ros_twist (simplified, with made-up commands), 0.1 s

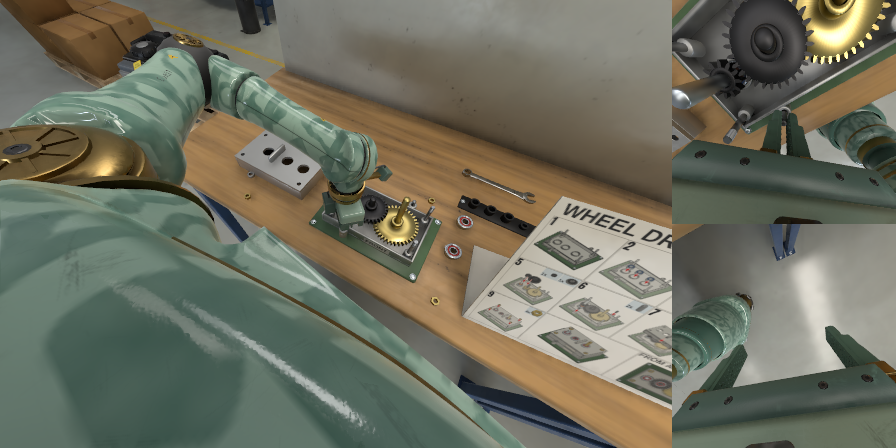R 120 -527 129, 0 -1 -100, 1 -100 1, 110. L 325 202 74, 0 0 -100, -60 -80 0, 8. Base. Head 40 60. Camera 106 43 539, 38 32 -87, 64 -77 0

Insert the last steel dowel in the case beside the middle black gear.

right_twist: {linear: {x: 0.000, y: 0.000, z: 0.000}, angular: {x: 0.00, y: 0.00, z: 0.00}}
right_gripper: {position: 0.110}
left_twist: {linear: {x: 0.001, y: -0.004, z: -0.014}, angular: {x: 0.00, y: 0.00, z: 0.00}}
left_gripper: {position: 0.000}
cmd_vel: {linear: {x: 0.000, y: 0.000}, angular: {z: 0.00}}
head: {pan: 0.00, tilt: 0.00}
